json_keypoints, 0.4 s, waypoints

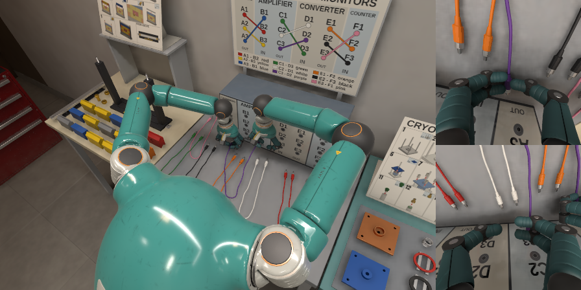R 515 19 83, 13 1 -99, 0 100 1, 18, tips 0 -18 129, 12 17 130, -12 17 130. L 503 174 15, 12 0 -99, -24 97 -3, 4, tips 0 11 130, 12 -9 131, -12 -11 131. Base. Camera -114 -277 868, 51 44 -74, 56 -82 -10
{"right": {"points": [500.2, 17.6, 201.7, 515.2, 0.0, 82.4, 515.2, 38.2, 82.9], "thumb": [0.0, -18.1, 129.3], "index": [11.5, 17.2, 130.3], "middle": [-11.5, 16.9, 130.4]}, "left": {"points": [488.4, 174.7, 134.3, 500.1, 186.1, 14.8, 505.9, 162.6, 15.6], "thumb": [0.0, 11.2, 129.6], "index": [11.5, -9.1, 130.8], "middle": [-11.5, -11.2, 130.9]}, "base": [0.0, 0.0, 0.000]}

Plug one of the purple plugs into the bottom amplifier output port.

{"right": {"points": [500.2, 17.7, 201.6, 514.9, -0.3, 82.4, 515.0, 38.1, 82.7], "thumb": [0.0, -18.3, 129.4], "index": [11.5, 16.5, 130.3], "middle": [-11.5, 16.4, 130.4]}, "left": {"points": [493.4, 176.5, 122.5, 506.1, 185.5, 3.1, 510.8, 166.1, 3.8], "thumb": [0.0, 9.8, 128.6], "index": [11.5, -8.1, 130.3], "middle": [-11.5, -10.2, 130.4]}}
